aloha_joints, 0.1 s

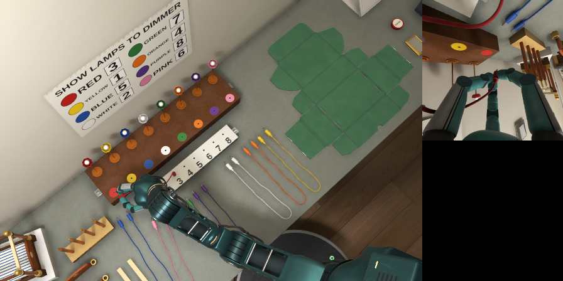R joints 2 38 94 -21 -100 -67, 694 -20 910, 73 25 -63, 13 86 49, 3, tips 0 -6 151, 16 9 152, -5 3 152. Torso joints 553. Base. Camera 352 89 2211, 13 -27 -96, -91 -41 0
[0.035, 0.664, 1.647, -0.364, -1.750, -1.177, 0.02, 0.000, -0.006, 0.151, 0.016, 0.009, 0.152, -0.005, 0.003, 0.152, 0.553, 0.000, 0.000, 0.000]

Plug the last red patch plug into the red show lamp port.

[0.005, 0.759, 1.497, -0.460, -1.699, -1.433, 0.26, 0.000, 0.024, 0.129, -0.021, -0.012, 0.121, 0.031, -0.018, 0.115, 0.553, 0.000, 0.000, 0.000]
